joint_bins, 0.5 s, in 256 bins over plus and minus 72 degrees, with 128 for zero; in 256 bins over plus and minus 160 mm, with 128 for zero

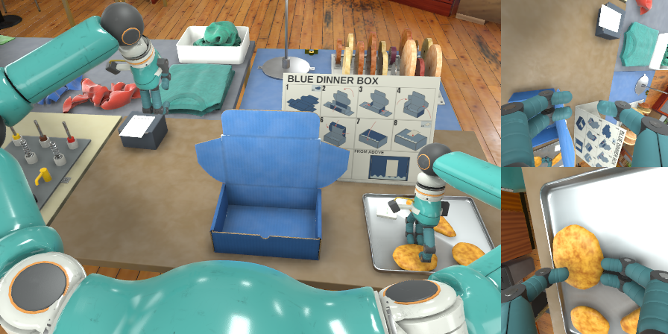R joints 70 78 -65 92 97 -92 30, 418 -385 15, -32 1 -95, 95 -1 -32, 41, tips 0 -29 130, 12 29 131, -12 28 131. L joints 114 70 -65 96 89 -90 -130, 573 209 340, 45 -3 -89, 89 -3 45, 32, tips 0 25 129, 12 -24 131, -12 -24 130. Torso joints 449. Base. Camera -196 -77 805, 75 10 -65, 9 -99 -5

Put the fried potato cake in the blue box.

135 120 126 112 136 106 123 81 128 128 128 128 127 128 128 128 128 128 128 128 128 128 128 128 65 128 128 128 128 128 128 128 128 128 128 128 128 128
